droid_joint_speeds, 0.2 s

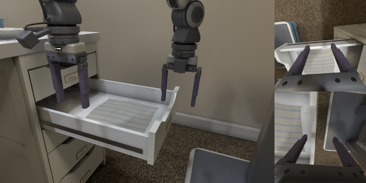R joints -50 78 135 0 -33 -40, 408 -33 562, 0 0 -100, -100 0 0, 80. L joints -2 65 114 -3 1 -85, 632 175 607, 0 0 -100, 100 0 0, 65. Torso joints 635. Camera 339 478 797, 35 -86 -39, -92 -38 2

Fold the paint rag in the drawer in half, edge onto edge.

[0.75, -0.20, -0.18, 0.01, 0.39, -0.81, 0.50, -0.14, 0.00, 0.07, 0.05, -0.08, 0.09, 0.68, 0.000]
